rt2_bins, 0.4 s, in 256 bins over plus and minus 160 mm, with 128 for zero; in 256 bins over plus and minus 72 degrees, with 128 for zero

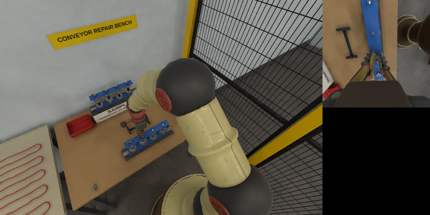R 483 153 148, 0 1 -100, -98 -19 0, 13. Base. Camera 50 171 937, 59 -19 -79, -30 -95 0

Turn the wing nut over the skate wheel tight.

0 128 128 128 128 128 90 242 128 128 128
